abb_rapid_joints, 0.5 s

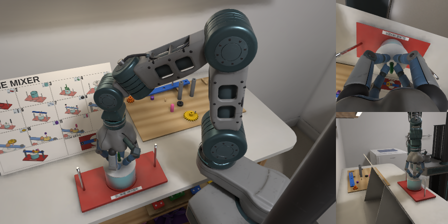R joints -29 -33 2 128 0 50 1, 341 333 108, -1 0 -100, 49 87 0, 19, tips 0 -19 156, 18 0 156, 0 18 157, -20 0 156. Torso joints 552. Base. Camera -136 424 736, 66 -34 -66, -41 -91 6
MoveAbsJ [-28.8,-32.5,1.6,128.0,-0.5,50.5,1.3], vmax, fine, tool0;
g_MoveTo 18.6;
Set_thumb [0.0,-19.1,156.1];
Set_index [18.0,0.0,156.1];
Set_middle [0.0,18.4,156.7];
Set_ring [-19.7,0.0,156.1];
Set_torso [551.6];
Set_base [0.0,0.0,0.0];

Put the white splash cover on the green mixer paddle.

MoveAbsJ [-28.8,-32.6,2.1,128.4,-0.5,49.4,1.4], vmax, fine, tool0;
g_MoveTo 29.0;
Set_thumb [0.0,-25.2,156.5];
Set_index [24.2,0.0,156.4];
Set_middle [0.0,24.5,157.0];
Set_ring [-25.8,0.0,156.3];
